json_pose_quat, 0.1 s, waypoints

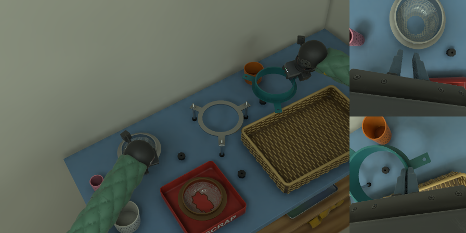R 938 -477 133, 43 -8 -90, -19 -98 0, 2. L 906 159 96, 44 -7 -89, -18 -98 -1, 22. Camera 108 327 1288, 59 -23 -77, -47 -88 -9
{"right": {"position": [0.938, -0.477, 0.133], "rotation": [0.022, 0.969, -0.094, 0.226], "gripper": 0.002}, "left": {"position": [0.906, 0.159, 0.096], "rotation": [0.015, 0.969, -0.088, 0.230], "gripper": 0.022}}

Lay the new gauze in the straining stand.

{"right": {"rotation": [0.024, 0.970, -0.093, 0.222], "gripper": 0.000}, "left": {"position": [0.978, 0.189, 0.092], "rotation": [0.015, 0.971, -0.063, 0.232]}}
